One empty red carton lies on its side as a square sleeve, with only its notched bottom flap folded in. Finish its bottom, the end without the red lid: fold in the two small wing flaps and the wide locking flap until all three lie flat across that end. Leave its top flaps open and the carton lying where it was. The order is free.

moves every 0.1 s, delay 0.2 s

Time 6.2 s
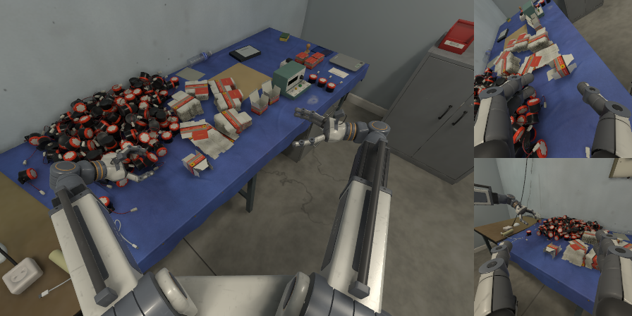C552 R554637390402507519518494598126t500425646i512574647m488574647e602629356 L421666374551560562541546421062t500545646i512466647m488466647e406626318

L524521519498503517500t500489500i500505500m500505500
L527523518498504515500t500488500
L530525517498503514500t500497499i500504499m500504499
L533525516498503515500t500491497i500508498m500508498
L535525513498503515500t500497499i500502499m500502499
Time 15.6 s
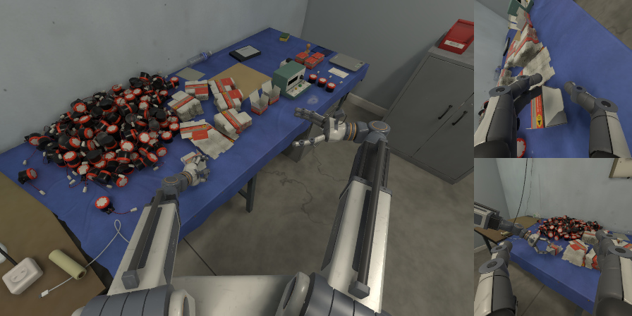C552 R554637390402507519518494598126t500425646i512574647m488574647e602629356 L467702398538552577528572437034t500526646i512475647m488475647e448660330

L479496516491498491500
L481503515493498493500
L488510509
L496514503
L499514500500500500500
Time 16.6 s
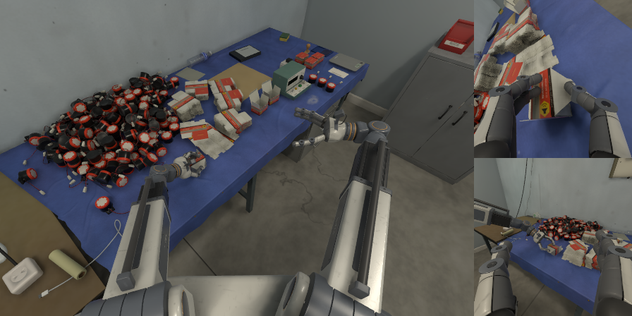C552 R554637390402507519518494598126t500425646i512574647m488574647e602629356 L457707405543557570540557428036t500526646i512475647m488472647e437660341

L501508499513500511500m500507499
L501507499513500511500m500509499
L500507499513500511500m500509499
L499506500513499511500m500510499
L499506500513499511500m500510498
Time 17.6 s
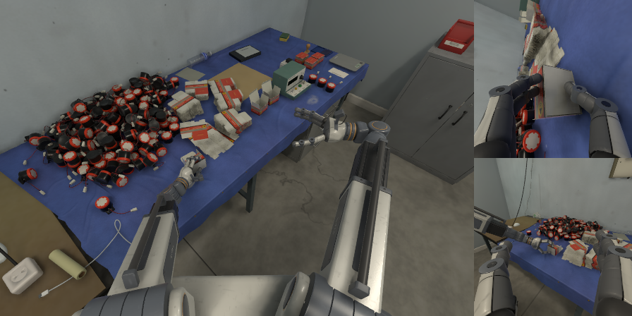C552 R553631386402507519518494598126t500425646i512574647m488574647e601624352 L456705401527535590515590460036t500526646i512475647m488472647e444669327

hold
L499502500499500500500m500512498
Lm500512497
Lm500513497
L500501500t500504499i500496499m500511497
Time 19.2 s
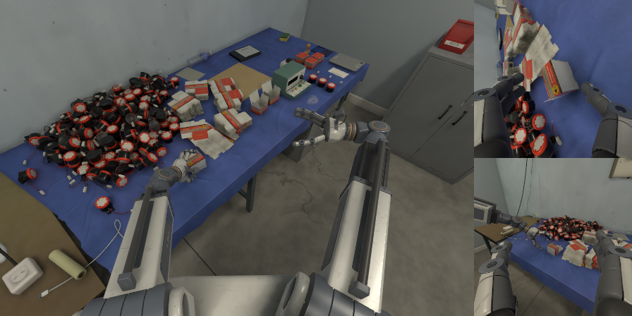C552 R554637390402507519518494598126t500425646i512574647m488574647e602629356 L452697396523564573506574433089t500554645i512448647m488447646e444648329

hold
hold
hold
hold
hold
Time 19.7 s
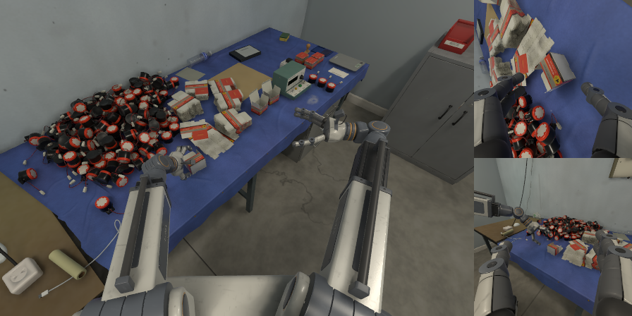C552 R554637390402507519518494598126t500425646i512574647m488574647e602629356 L449692394519574564504565424089t500554645i512448647m488447646e443640332

L500498499
hold
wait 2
L500499499
hold
hold
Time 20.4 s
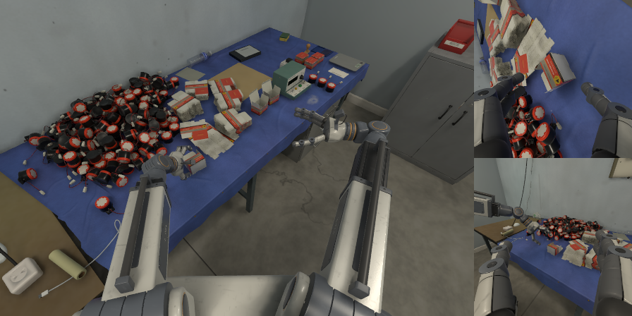C552 R554637390402507519518494598126t500425646i512574647m488574647e602629356 L449692394519574564504565424089t500554645i512448647m488447646e443640332

hold
hold
hold
hold
hold
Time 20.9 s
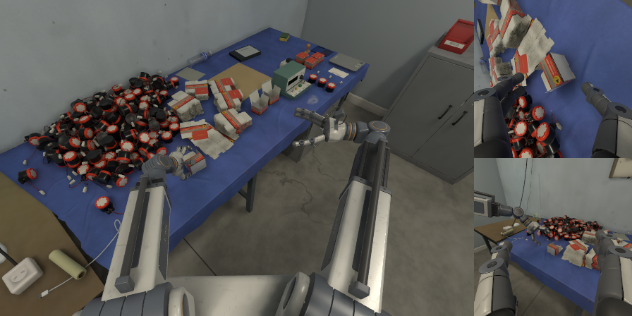C552 R554637390402507519518494598126t500425646i512574647m488574647e602629356 L449692394519574564504565424089t500554645i512448647m488447646e443640332

done
